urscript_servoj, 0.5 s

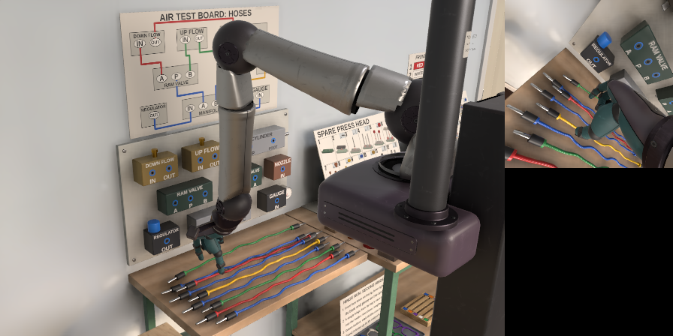R joints -28 74 -7 100 32 -30 -8, 522 122 923, 0 -14 -99, 100 0 0, 47, tips 15 5 125, 15 89 125, 6 44 74, -10 40 66, -21 39 60. Torso joints 966. Base. Camera -405 790 1604, 71 -61 -35, -66 -75 0
servoj([-0.4829, 1.2954, -0.1237, 1.7517, 0.5642, -0.5159, -0.1465])
rq_move(131)
set_thumb([0.015, 0.005, 0.125])
set_index([0.015, 0.089, 0.125])
set_middle([0.006, 0.044, 0.074])
set_ring([-0.010, 0.040, 0.066])
set_little([-0.021, 0.039, 0.060])
set_torso([0.966])
set_base([0.000, 0.000, 0.0000])

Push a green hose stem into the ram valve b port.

servoj([-0.0172, 1.3714, 0.1882, 1.6509, -0.0044, -0.5386, 0.0889])
rq_move(207)
set_thumb([0.015, 0.024, 0.124])
set_index([0.015, 0.066, 0.125])
set_ring([-0.010, 0.041, 0.066])
set_little([-0.021, 0.038, 0.059])
set_base([0.000, 0.000, 0.0001])
